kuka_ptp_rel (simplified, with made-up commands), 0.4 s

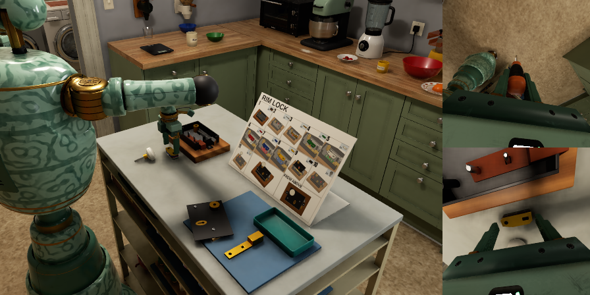R joints 96 55 -117 116 -123 78 -108, 396 -258 42, 0 1 -100, -53 -85 -1, 77. L joints -23 104 35 92 143 -117 144, 402 515 274, 0 -1 -100, 100 8 0, 28. Torso joints 388. Base. Camera -669 -955 797, 78 35 -52, 41 -91 0

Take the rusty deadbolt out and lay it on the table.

R: PTP_REL {A1 2.28, A2 4.30, A3 4.32, A4 -2.88, A5 2.64, A6 6.38, A7 16.60}
R: GRIP(22.5)
L: PTP_REL {A1 -0.05, A2 0.03, A3 0.01, A4 -0.05, A5 0.00, A6 0.04, A7 -0.05}
L: GRIP(0.0)
